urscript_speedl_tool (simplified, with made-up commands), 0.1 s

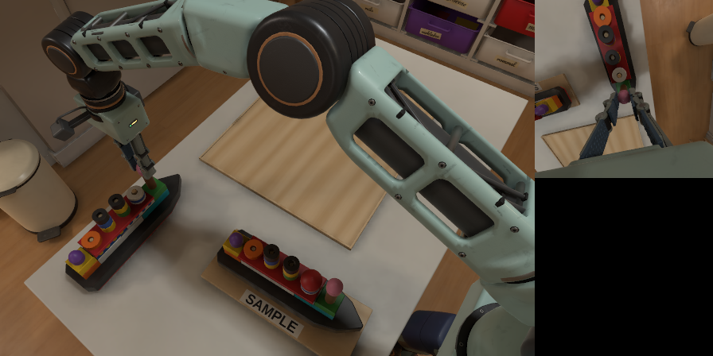R -263 611 441, 0 100 0, -82 0 58, 24. Base. Camera 767, -2 83 55, 100 2 0

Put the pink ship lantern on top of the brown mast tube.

speedl(in_tool([0.000, 0.000, 0.000, 0.00, 0.00, 0.00]), a=5)
rq_move(182)
set_base([0.000, 0.000, 0.00])
